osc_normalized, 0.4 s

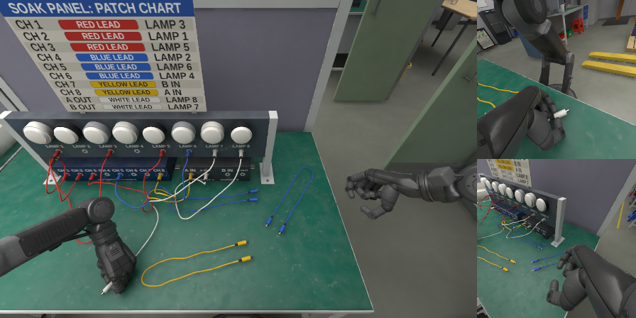R 345 -276 1028, -20 47 -86, 95 31 -6, 13, tips 17 27 106, 17 67 108, 6 43 74, -10 40 66, -21 39 60. L 228 349 796, -32 24 -91, 60 80 0, 2, tips 19 -33 106, 18 -57 108, 6 -43 74, -10 -40 66, -21 -39 60. Base. Head 0 47. Camera 69 -1 1485, 68 0 -73, 0 -100 0

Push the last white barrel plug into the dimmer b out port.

[0.002, 0.003, 0.000, 0.000, 0.000, 0.000, 0.72, 0.000, 0.000, 0.000, 0.000, 0.000, 0.000, 0.000, 0.000, 0.000, 0.000, 0.000, 0.000, 0.000, 0.000, 0.000, 0.003, 0.004, 0.001, 0.000, 0.000, 0.000, 1.00, 0.016, -0.115, -0.077, 0.025, 0.091, -0.078, 0.001, 0.001, -0.015, 0.000, 0.001, -0.015, 0.003, 0.002, -0.017, 0.000, 0.000, 0.000, 0.000, 0.000]
